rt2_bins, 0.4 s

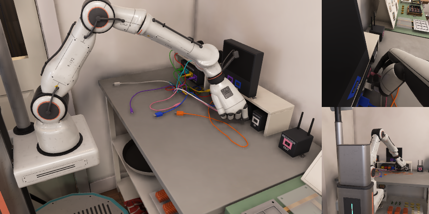R 757 -185 892, 47 28 -84, 0 -95 -32, 0, tips 21 53 154, 26 79 158, 9 64 89, -14 62 79, -32 60 72. Base. Camera 55 -946 1504, 36 78 -51, 91 -42 -1

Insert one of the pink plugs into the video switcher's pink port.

0 128 128 128 128 128 128 247 128 124 128 127 131 128 128 128 128 128 128 128 128 128 128 128 128 128
